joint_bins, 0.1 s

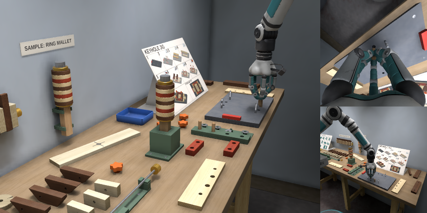R joints 49 42 104 0 35 -49, 408 -395 920, -1 1 -100, 100 0 -1, 6, tips 0 -11 146, 11 -4 146, 6 9 147, -6 9 147, -10 -3 147. Torso joints 777. Base. Camera 206 933 1309, 42 -85 -32, -90 -44 -1

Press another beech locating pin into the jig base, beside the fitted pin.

128 129 127 128 127 128 12 128 128 128 128 128 128 128 128 128 128 128 128 128 128 128 128 128 128 128
